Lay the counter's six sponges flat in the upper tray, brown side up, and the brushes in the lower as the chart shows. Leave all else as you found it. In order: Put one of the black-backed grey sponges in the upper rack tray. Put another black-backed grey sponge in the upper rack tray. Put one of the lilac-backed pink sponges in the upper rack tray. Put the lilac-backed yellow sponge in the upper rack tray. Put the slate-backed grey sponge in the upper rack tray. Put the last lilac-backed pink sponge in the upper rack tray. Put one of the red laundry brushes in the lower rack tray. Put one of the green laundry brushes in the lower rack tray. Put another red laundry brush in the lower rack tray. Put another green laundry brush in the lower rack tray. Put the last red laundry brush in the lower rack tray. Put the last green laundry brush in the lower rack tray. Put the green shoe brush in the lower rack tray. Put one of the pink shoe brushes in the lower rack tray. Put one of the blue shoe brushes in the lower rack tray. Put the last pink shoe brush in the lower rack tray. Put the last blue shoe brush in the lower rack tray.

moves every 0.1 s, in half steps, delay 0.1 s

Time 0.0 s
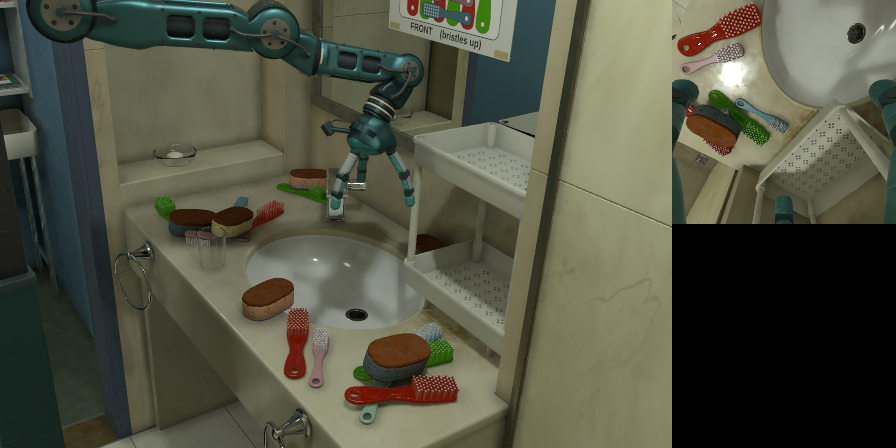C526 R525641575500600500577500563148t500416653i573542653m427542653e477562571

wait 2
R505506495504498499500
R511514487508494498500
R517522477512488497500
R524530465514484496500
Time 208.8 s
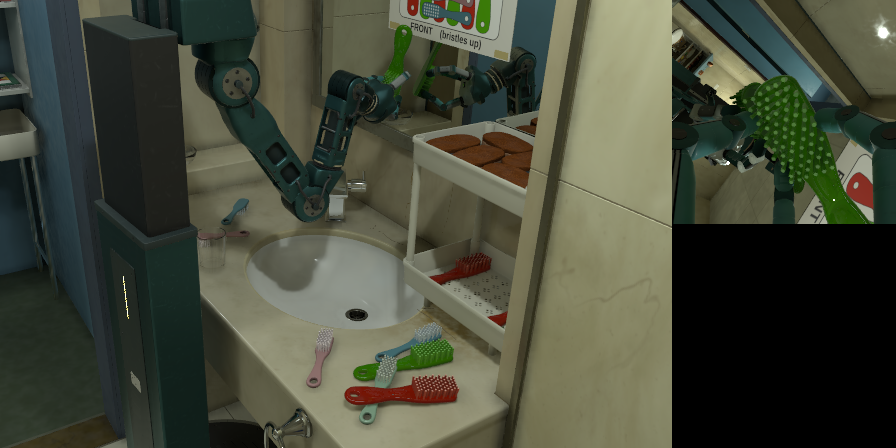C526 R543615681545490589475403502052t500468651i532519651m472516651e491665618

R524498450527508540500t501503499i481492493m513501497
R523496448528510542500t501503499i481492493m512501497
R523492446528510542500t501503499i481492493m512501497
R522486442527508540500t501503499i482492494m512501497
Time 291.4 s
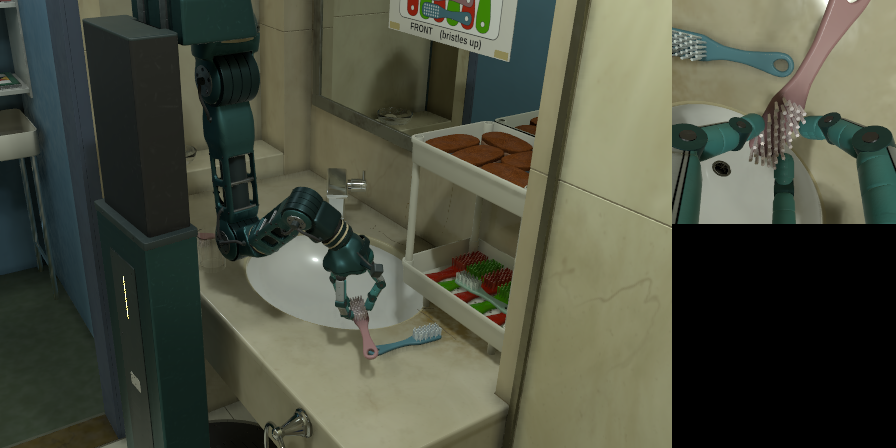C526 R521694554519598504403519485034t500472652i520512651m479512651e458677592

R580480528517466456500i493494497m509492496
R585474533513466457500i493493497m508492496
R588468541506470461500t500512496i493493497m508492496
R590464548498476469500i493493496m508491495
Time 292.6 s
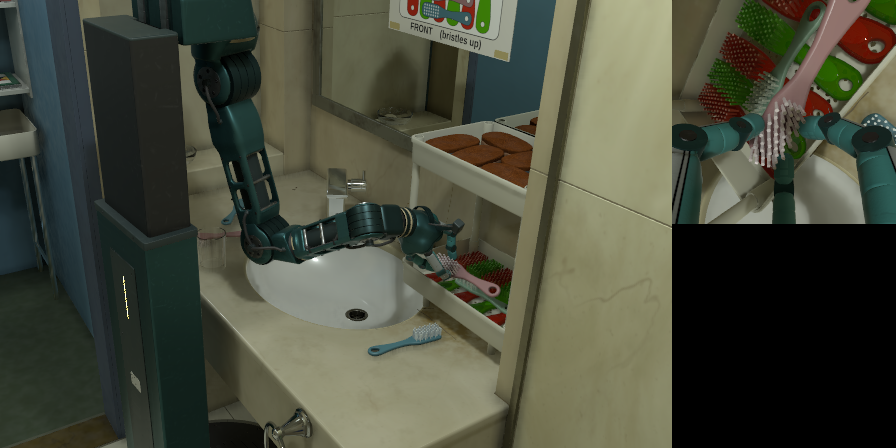C526 R565682577554579528436560452034t500472652i520512651m479512651e472674585

Ri495492497m507490496
Ri495492497m507490496
R502502501t500512495i495492497m507490496
R518504512i495492497m507490496
R538506525501502502500i495492497m507490496
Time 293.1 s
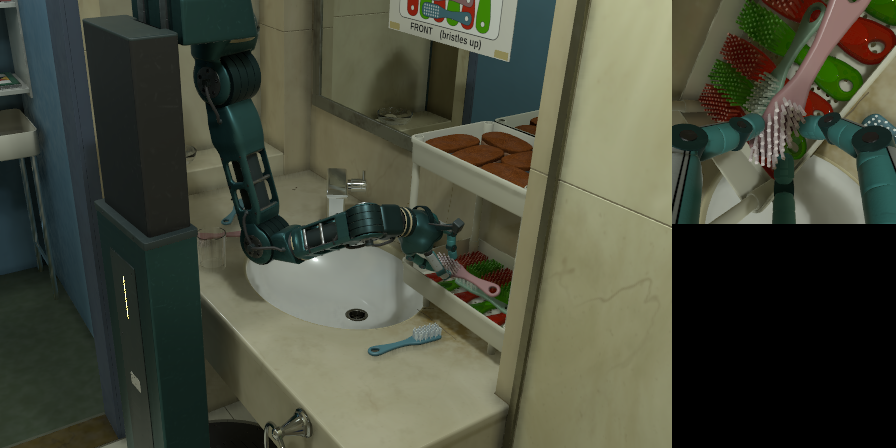C526 R565682577554579528436560452034t500472652i520512651m479512652e472674585

R558508540503504503500i496492497m506490496
R571512549503504505500i496492497m506490496
R574512553501506504500i496492498m506489496
R572512553499506504500i496492498m506489496
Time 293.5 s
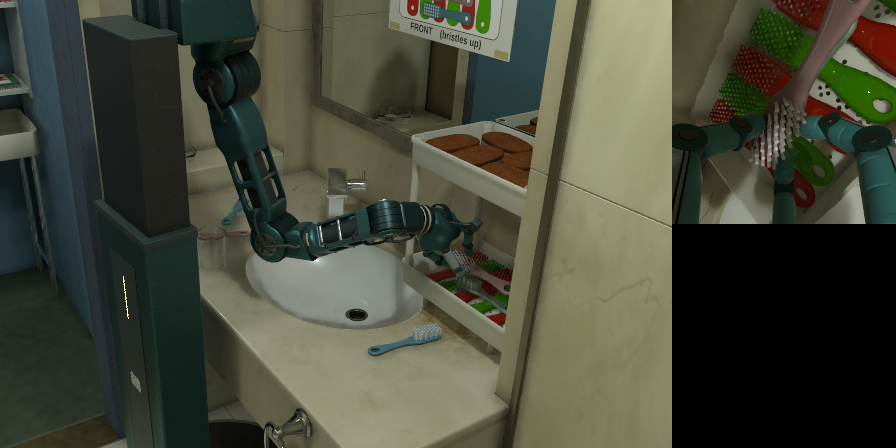C526 R577684584552580528434559454034t500473652i520512651m479512652e479672585

R567512550499506504500i496492498m506489496
R560512546497506505500i496492497m506489496
R552512540495504505500i496492497m506489496
R542510534494504508500i496492497m506489496
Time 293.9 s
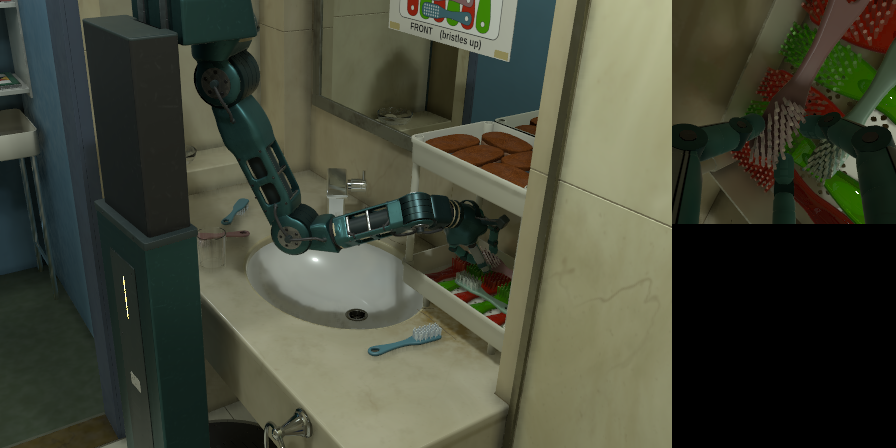C526 R591687595550583525429556457034t500473652i520512652m479512652e489668588

R526512520495502505500i496492497m506489496
R511514510499500502500i496492497m506489496
R502510501i497492497m506490496
Ri497492497m506490496
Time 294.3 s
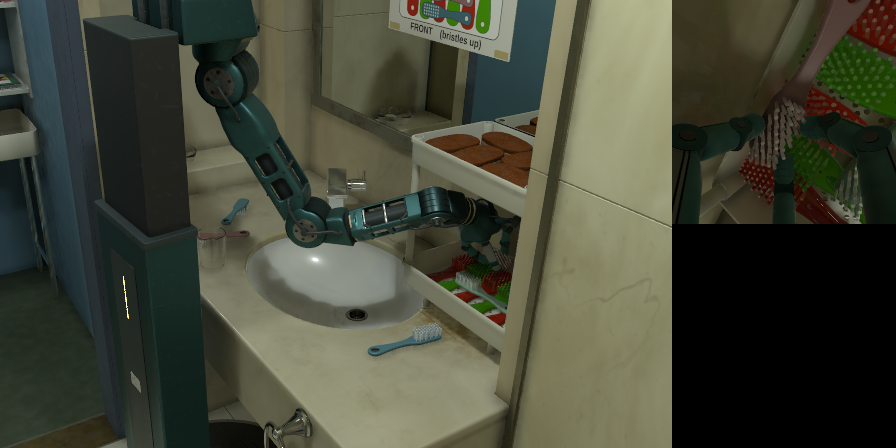C526 R598690600547586522427551456034t500473652i520512651m479512652e495666590

Ri497491497m506490496
Ri497491497m506490496
Rt500509496i497494498m505493497
Rt500503499i499498500m502497499
Rt500499500i501500500m499500500
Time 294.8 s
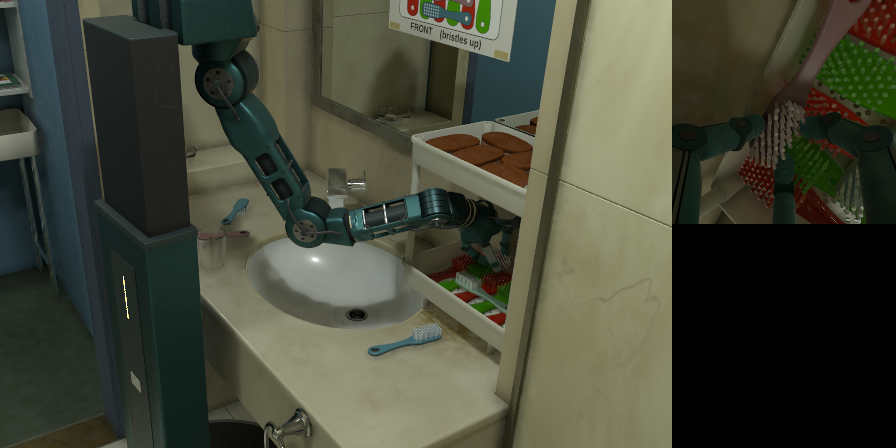C526 R598690600547586522427552456034t500472652i520512651m479512651e495666590

Rt500499500i501501500m499501500
Rt500499500i502501500m498501500
Rt500498500i502501500m498501500
Rt500497500i503502500m496502500
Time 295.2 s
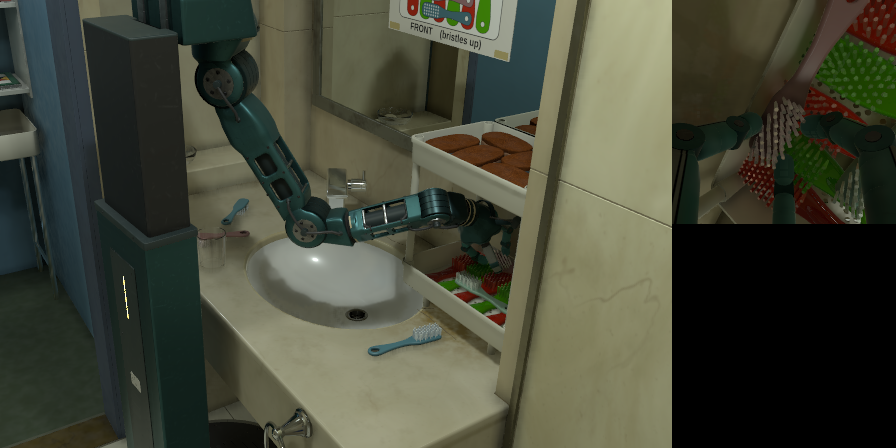C526 R598690600547586522427552456038t500470652i522513651m478513652e495666590

hold
Ri503502500m497502500
Ri503502501
R500498500i503502501m498501501
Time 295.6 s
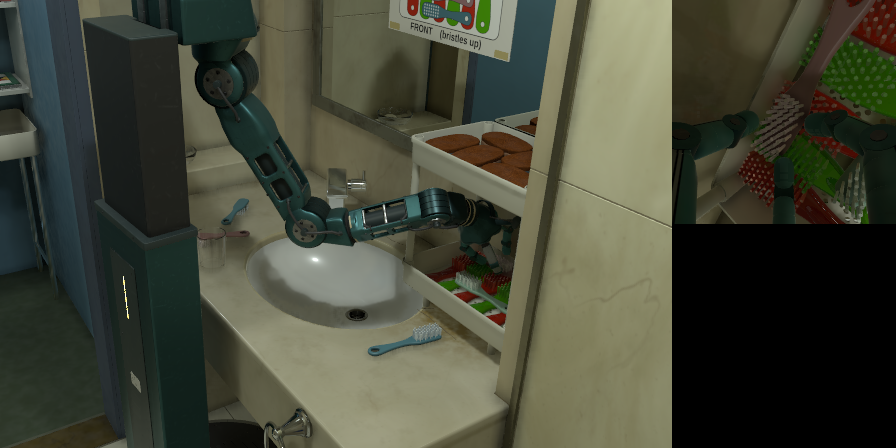C526 R598690600547585522427552456045t500467652i525515651m474515652e495666590

R497488497506500498500
R496478493512500497500i502501500
R494474491515500496500
R494474493515500496500m499500500
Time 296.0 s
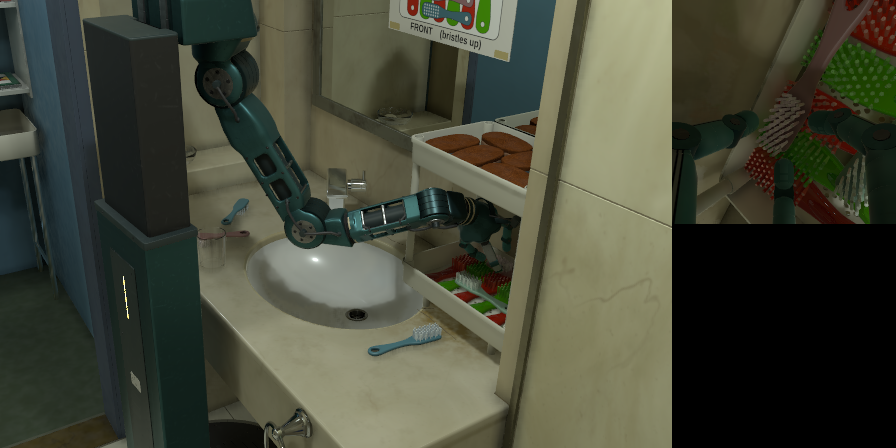C526 R597687599548583527427555459048t500467652i528516652m472516653e494666589

R497484495
hold
hold
hold
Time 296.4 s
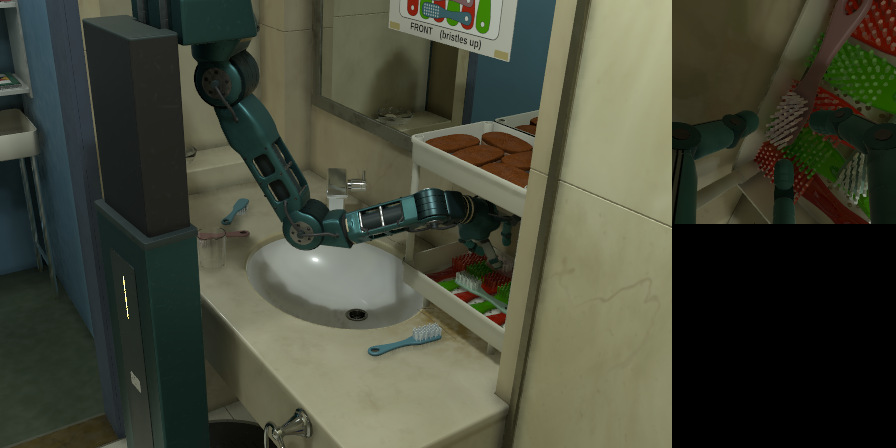C526 R597684598549581531428558462049t500467652i529516652m471516653e494666588

R480498480501506502500t500498500i501501500m499501500
R458498460501510504500
R438496440500516508500
R429492430497520513500
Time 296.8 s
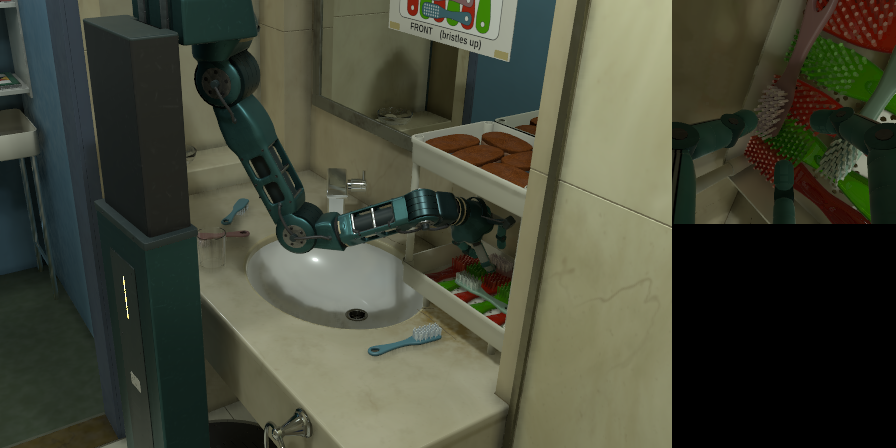C526 R591684592549582529425557466052t500465652i529517652m471517653e490668587

R424490427495526518500
R425492429493528521500
R433494437495528518500
R442496445496528516500
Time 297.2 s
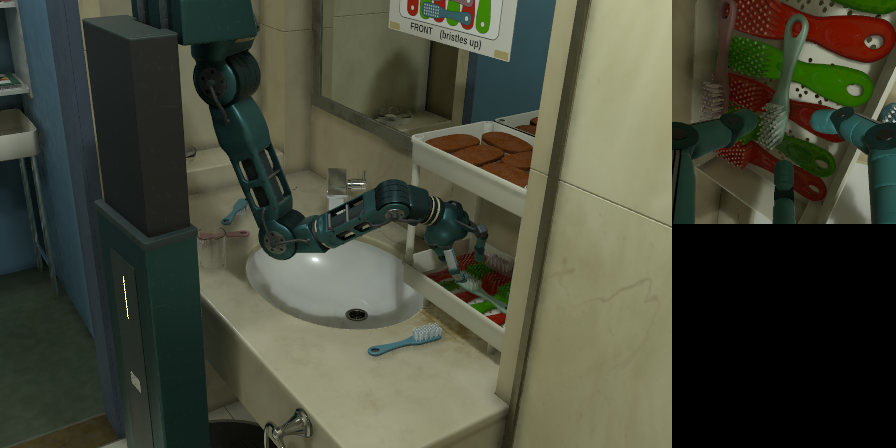C526 R574682577543588517414546480052t500465652i530517652m470517653e482671586

R447500450496530516500
R448502452496530516500
R446502452496532516500
R446504454496532516500
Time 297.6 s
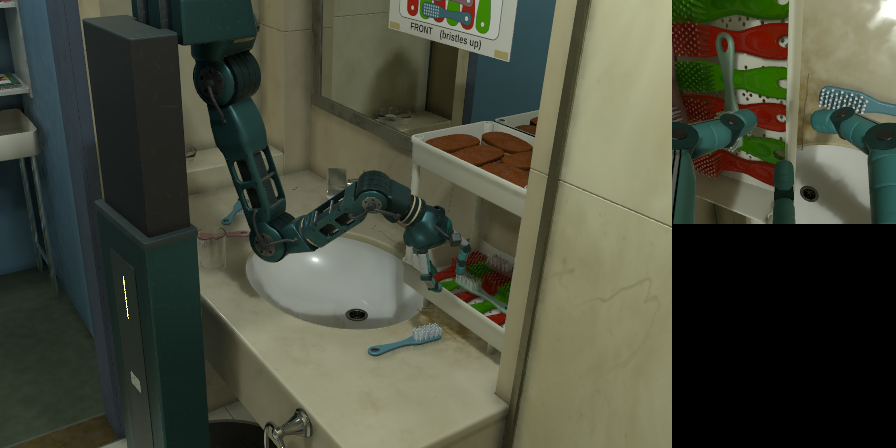C526 R562682565536593506407536499052t500465652i530517652m470517653e477673586

R457504464497528511500
R470502475498520509500
R484502486497510505500
R495500495499504502500
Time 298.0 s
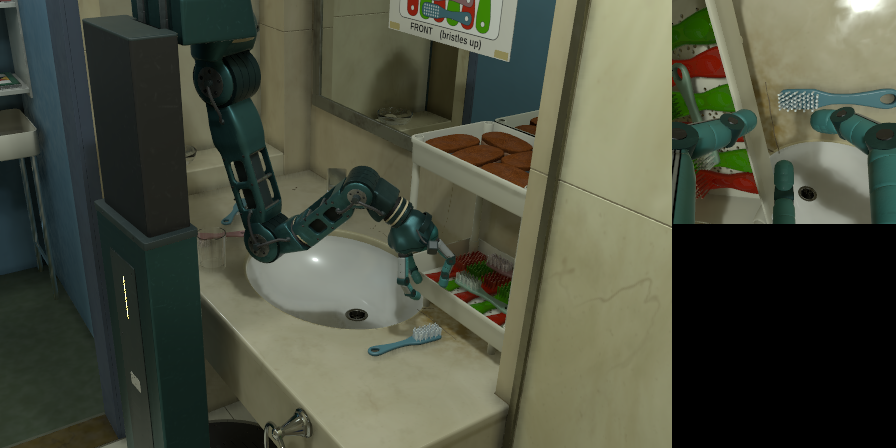C526 R554683558529596499406529516052t500465652i530517652m470517653e474673586

hold
hold
R510522497
R515544496
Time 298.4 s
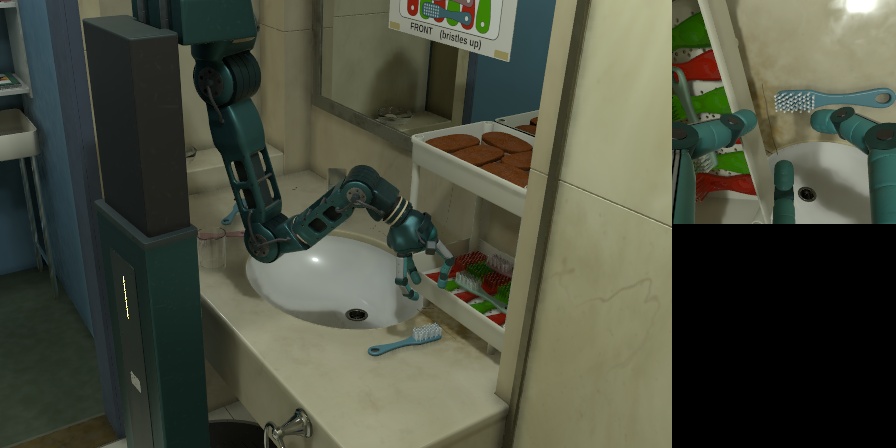C526 R554683558529596498406529517052t500465652i530517652m470517653e474673586

R515558496
R514564496498500499500
R506564498
R502558499
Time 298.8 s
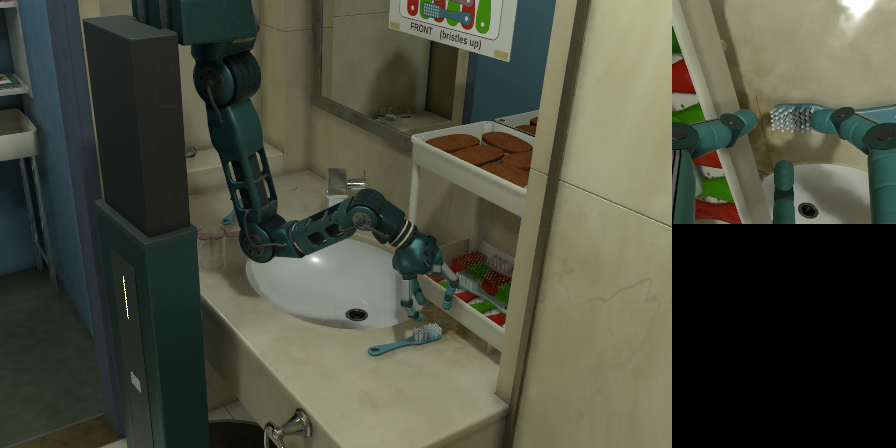C526 R557696557529596498406529516052t500465652i530517652m470517653e471674588

R500550500
R500544500
R500538500
R500532500
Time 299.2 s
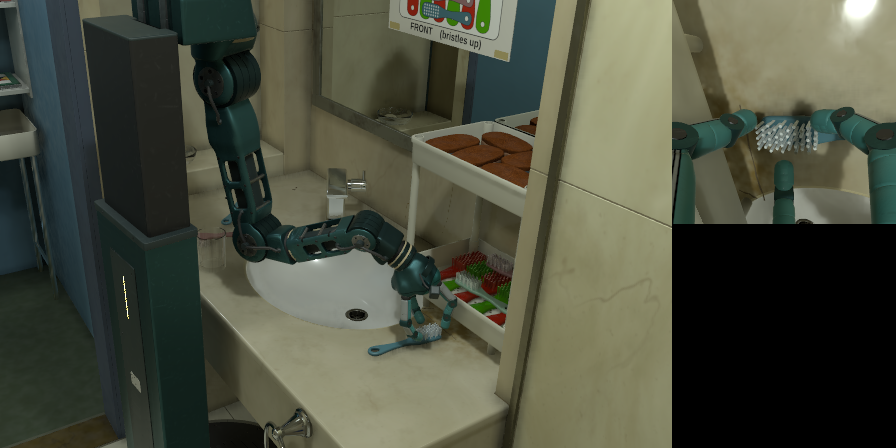C526 R557707557529596497406529516052t500465652i530517652m470517653e468675590

R500518500
R500506500
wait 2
Rt500505500i496497500m505497500
Rt500511500i491495500m510494500
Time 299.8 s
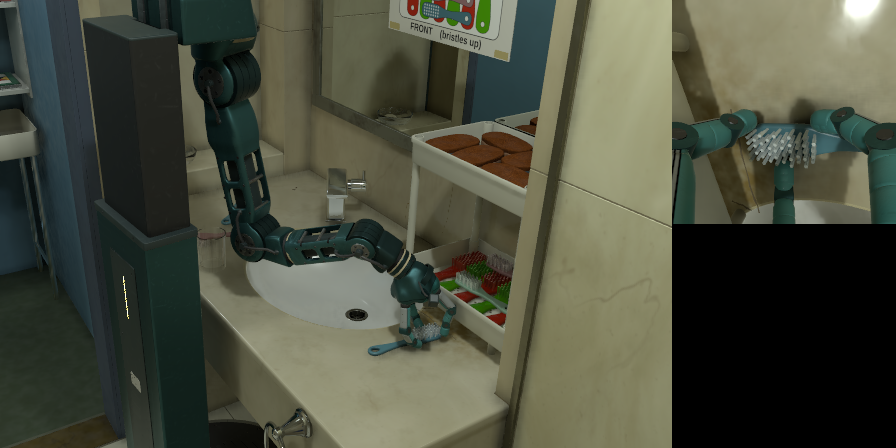C526 R557710557529596497406529516052t500465652i530517652m470517653e466676591

Rt500502500i497498500m503498499
Rt500503498i494496497m507496497
Ri495497497
Rt500506499i492496498m508495498
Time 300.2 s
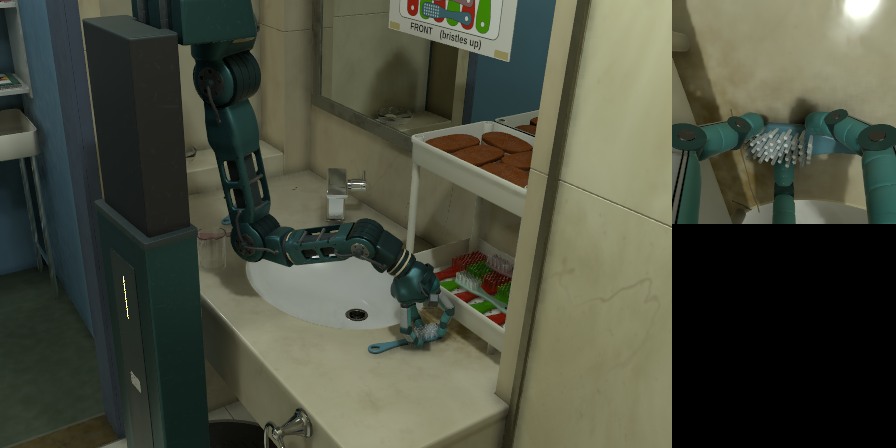C526 R557710557529596497406529516041t500471652i525514652m476514652e466676591

R500492500t500506499i493496498m509495497
R500478500t500506499i492496498m510494497
R500460500500498500500t500506498i493496497m512493495
R500444500t500506498i492496497m513492495
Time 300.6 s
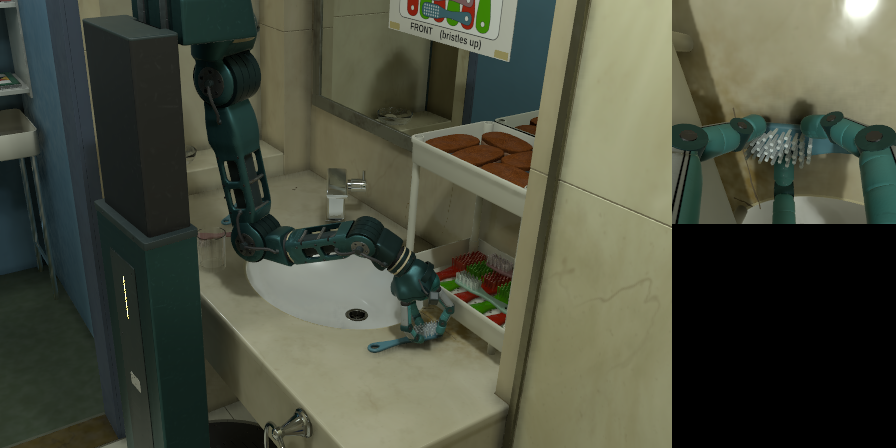C526 R557708557529596497406529516036t500474651i522512651m476514652e467675590

R498442501498494499500t500507498i491495497m514492494
R498452501495486495500t500507497i489495496m515491493
R500470500495486495500i489495496
Ri490495496m514492494
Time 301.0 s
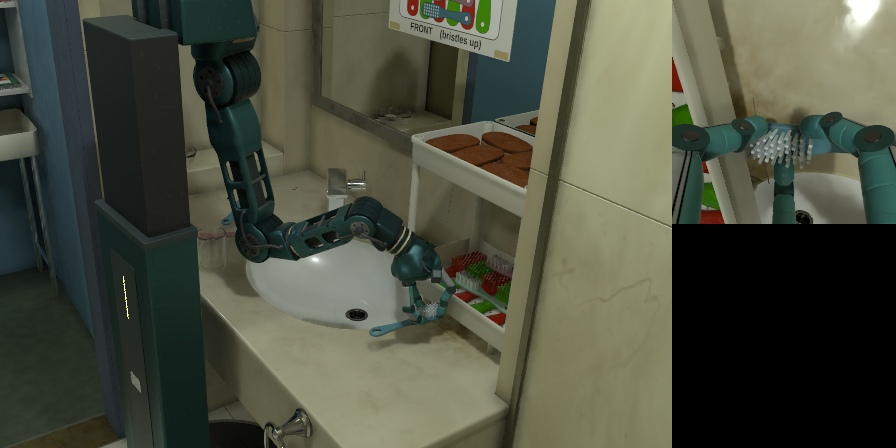C526 R557697557531595497406531510034t500476651i521512651m476514652e469675589

R500498500t500506498i491496496
Ri491497496
Ri491497496
R500494500499494498500t500502500i496500499m511494496
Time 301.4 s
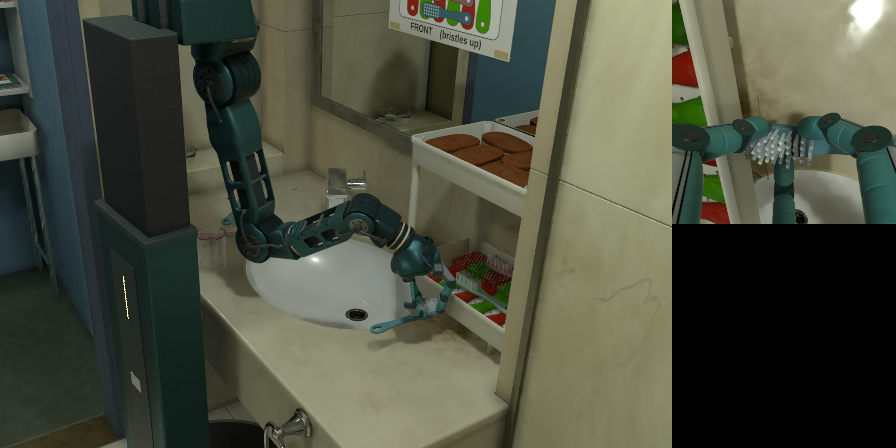C526 R557695557532595497406532507033t500476651i520511651m476514652e469675588

R498486501497484497500i495500499
R496478501492474494500t500503499i495497498
R496474501491468490500
R499474502492466488500
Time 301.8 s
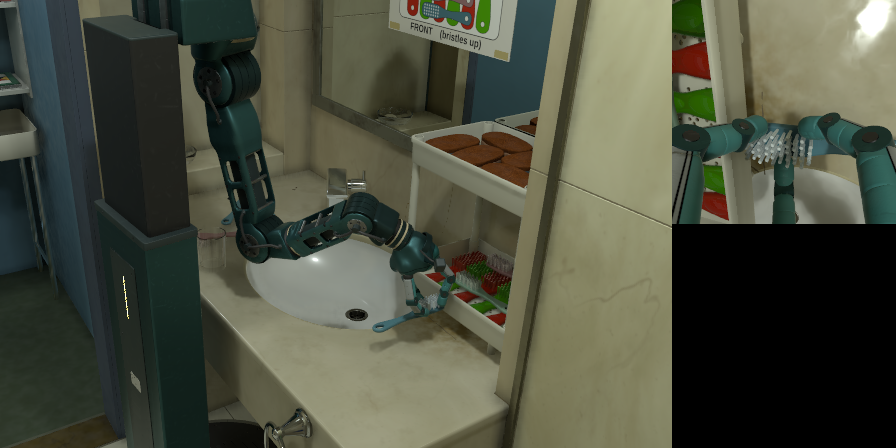C526 R556693557535594498406535496034t500475651i520511651m476514652e470675588

R501474504492466488500t500505498i493496497m513493495
R502476508492466488500t500506498i492495496m514492494
R507476511492466488500t500507497i491495495m515491493
R509480512492466488500m515491494
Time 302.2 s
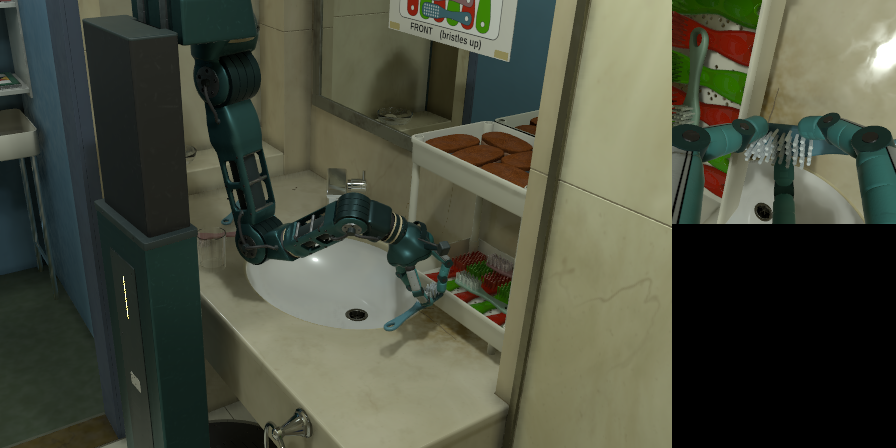C526 R557687558543590502414542470033t500476651i520511651m476514652e470674585

R515484517494466487500
R518486520497466488500i492495496
R521486523496466486500t500504499i494497498m513492495
R524488527494464487500t500502499i496498498m512493495
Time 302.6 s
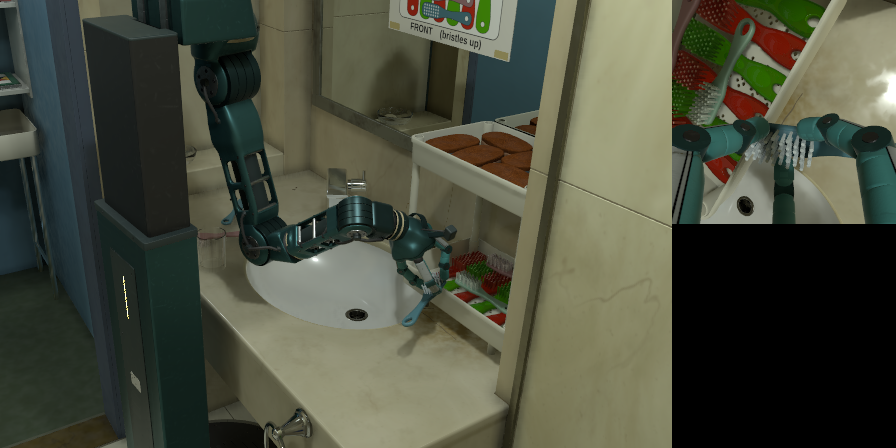C526 R560683562550586510429548448032t500477650i518511650m475514653e473673582

R526488528494462487500i496498499m511494496
R531488531494462487500t500503499i496498498m512493495
R534488532495462489500
R537490536495462489500
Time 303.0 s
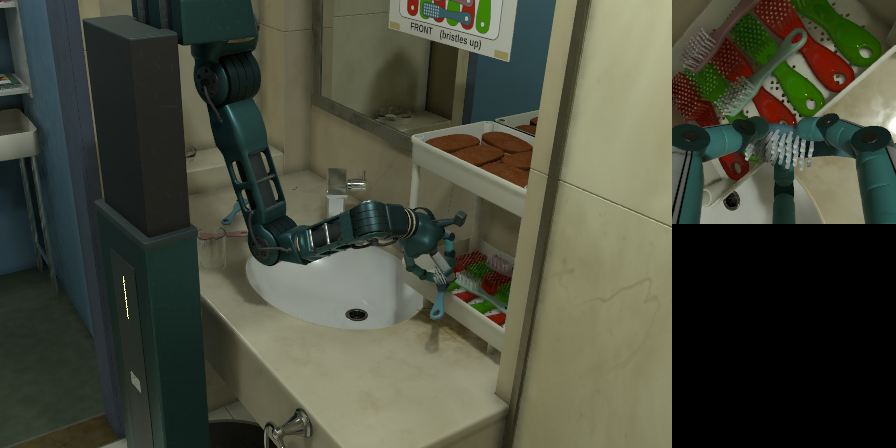C526 R566680568555581521452551429033t500476651i518511650m475514653e478671579

R537492538495462489500
R540494539494462491500
R544498540494464493500
R549506543497464495500
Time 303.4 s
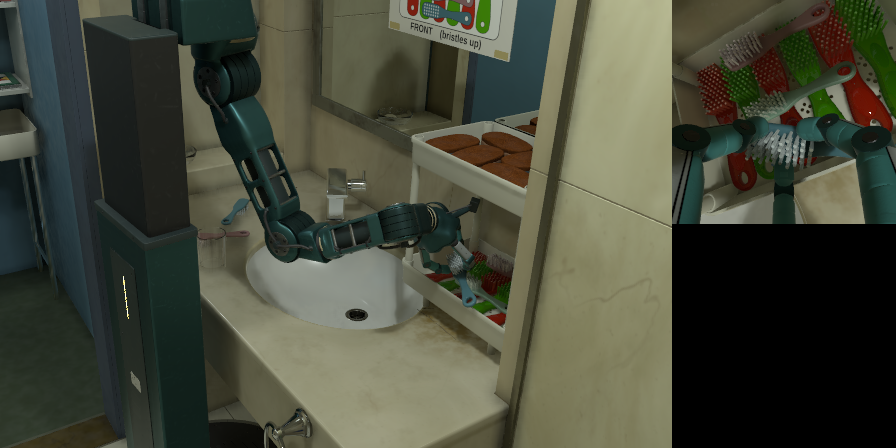C526 R574678577553578533478550416033t500476651i518511650m475514653e488666576

R552514548499464496500
R552520548501466496500
R549522545500470494500t500504498i494497497m513492494
R541524537500474494500t500505498i493496497m515492494
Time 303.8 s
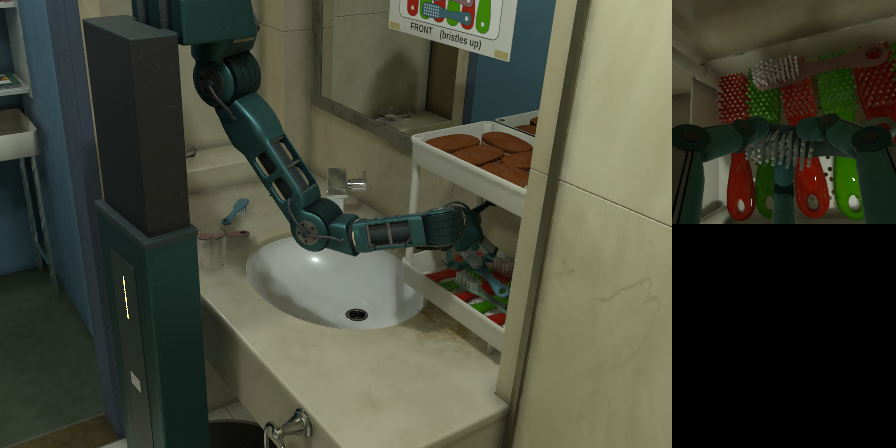C526 R585681587545577545503549413033t500476651i518511650m475514653e501658574

R531524529499480496500t500506498i492496497
R518522520497486497500
R509522512
R503516505498498501500t500502499i497498498m511494495
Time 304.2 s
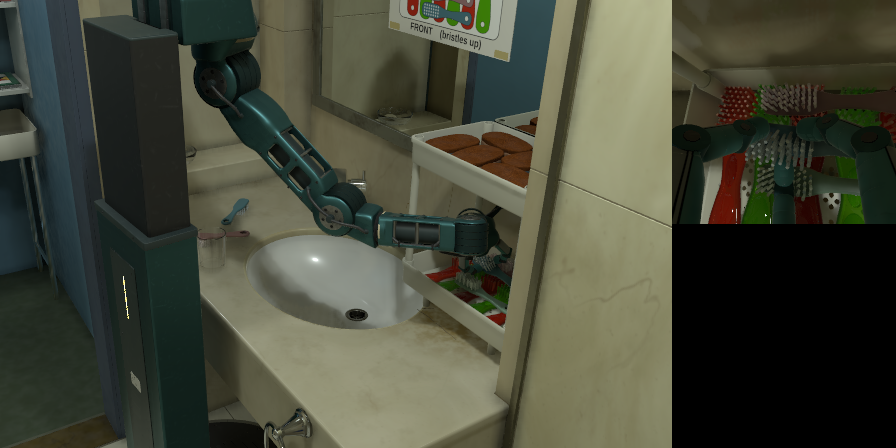C526 R592686594540576552519548415032t500477651i518511650m475514653e511650574

Rm511494496
R500502500500500500500
hold
hold
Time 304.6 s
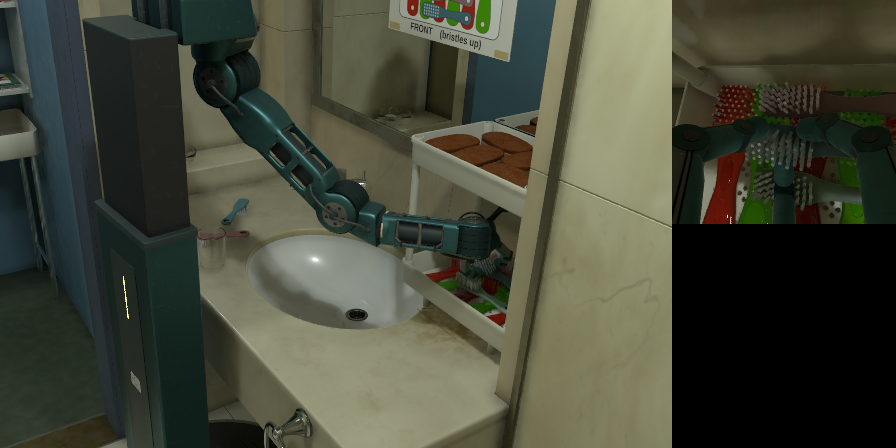C526 R593688595540576552520548414033t500476651i519511650m475514653e512649574

Rt500502499i497498499
Rt500497501i502501501m505497498
Rt500492501i508505502m498501499
Rt500491502i510506502m496502500
R500500500t500492501i509505501m495503500
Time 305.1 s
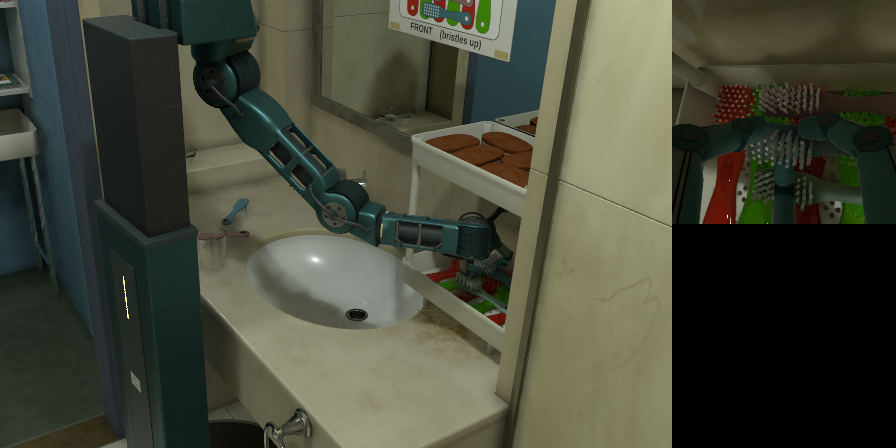C526 R593688595540576552520548414036t500473651i521512651m475514652e512649574

Rt500496501i505503501
R498494499499500498500t500499500i502501500m495503501
R498482499501498496500t500501500m495503501
R496472499501498496500i499500500
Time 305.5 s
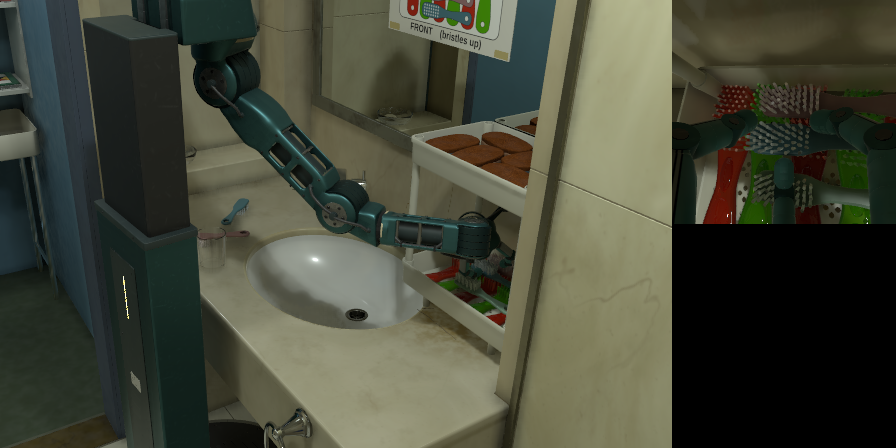C526 R592688594540576551520548414050t500466653i529517652m472516652e512649574

R496468499501498496500m501500500
R496476501
R498488501
hold
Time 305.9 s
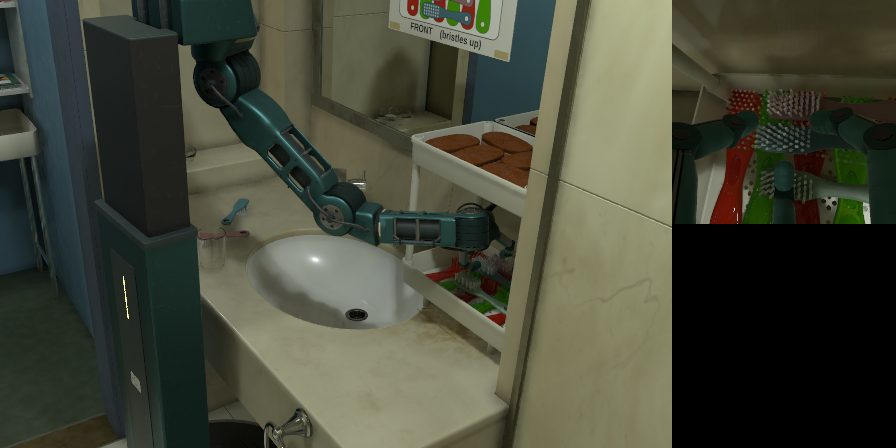C526 R592682594541574552522547415050t500467653i529517652m470517653e511650574

hold
R481494493505506505500t500497500i503502500m498501500
R462488481512510513500t500495500i505503500m496502500
R441484472520514520500
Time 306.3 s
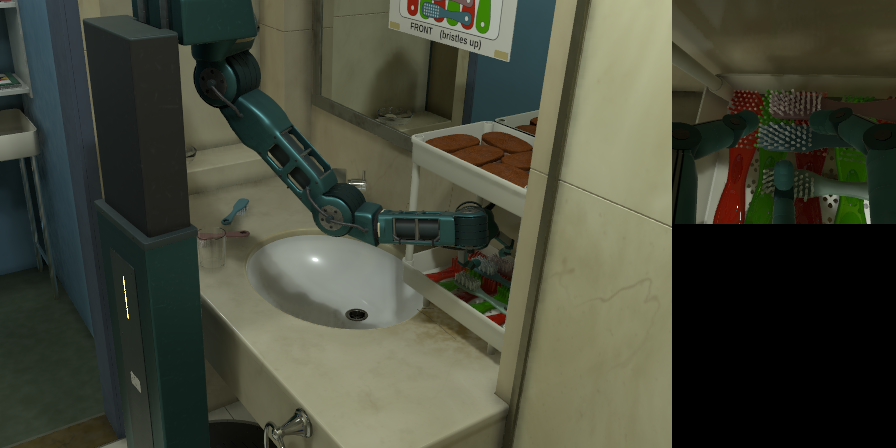C526 R590681594541574553520549415051t500466653i529517652m471517653e509651574

R430480469523518523500
R423478467522516527500
R423478467522514529500
R423478467520512528500
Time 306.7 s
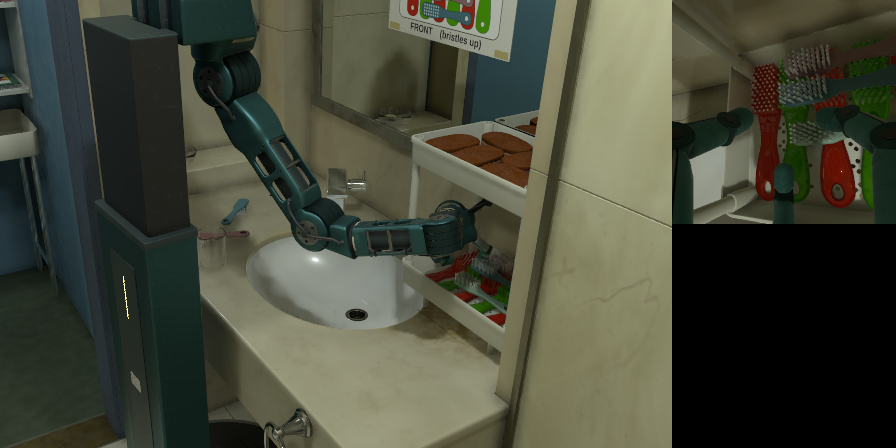C526 R576677587535572559501563422060t500462653i533519652m467519653e499659571

R423478469518512528500
R424474473518510528500
R423470477516508527500
R428460486510504522500
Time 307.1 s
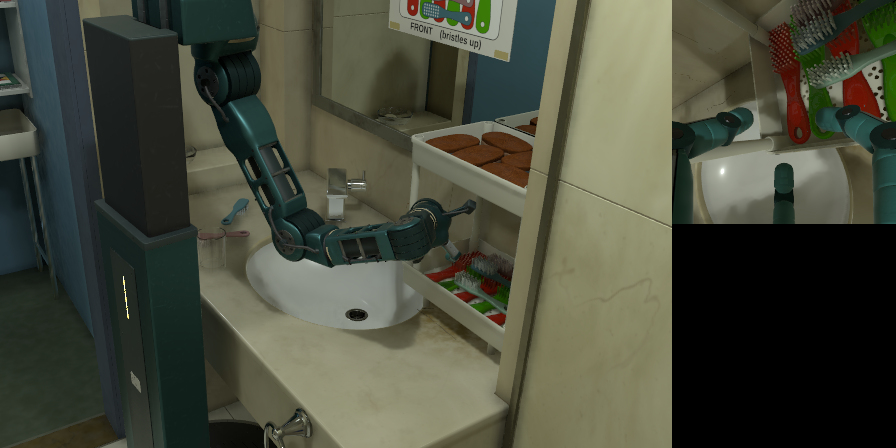C526 R558672581527570566480571433060t500462653i534519652m467519653e490663569

R432448495507502517500
R442438509504498514500
R450430522502492508500
R457428532501486502500
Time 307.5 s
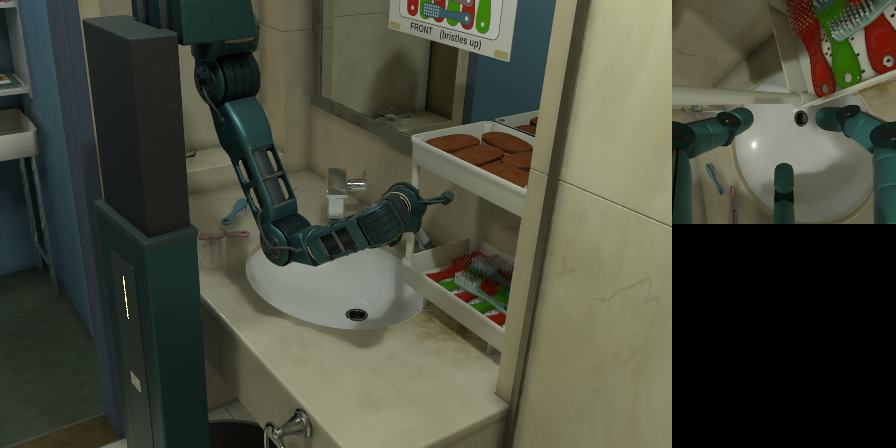C526 R544661580519569570469571437060t500462653i534519652m467519653e485665568

R457430541500482500500
R457436547497476497500
R458442553497474495500
R461450562495470497500
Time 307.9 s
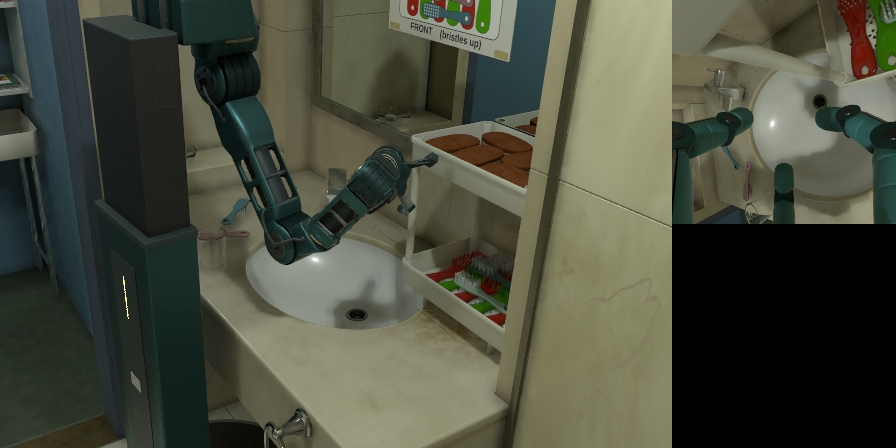C526 R534646588510570570477570433060t500462653i534519652m467519653e488663567

R465460570494468500500
R466472575494466502500
R468482581495466503500
R469492583495468505500
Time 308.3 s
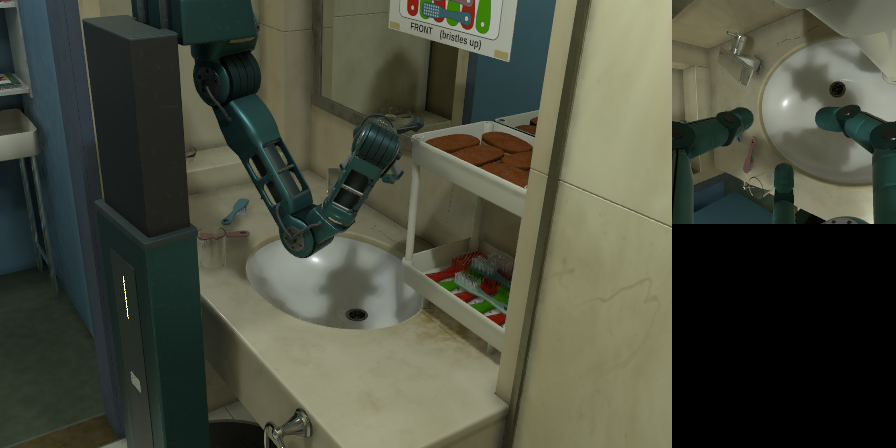C526 R525637603495574567494567426060t500462653i534519652m467519653e495661571

R467502585495468505500
R463510595495468505500
R460514606495470503500
R457520611493472504500
